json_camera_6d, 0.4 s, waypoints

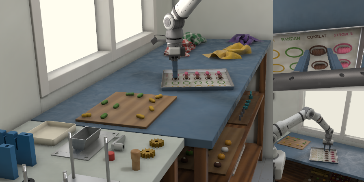R 165 -75 1834, 5 96 29, 9 -29 95, 41. Base. Camera 490, -5 -96 -29
{"arm": {"position": [0.165, -0.075, 1.834], "rotation": [-0.995, 0.017, 0.100, 0.091, -0.290, 0.953], "gripper": 0.041}, "base": [0.000, 0.000, 0.000]}

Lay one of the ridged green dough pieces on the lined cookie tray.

{"arm": {"position": [0.136, -0.098, 1.778], "rotation": [-0.994, 0.015, 0.105, 0.096, -0.288, 0.953], "gripper": 0.041}, "base": [0.000, 0.000, 0.000]}
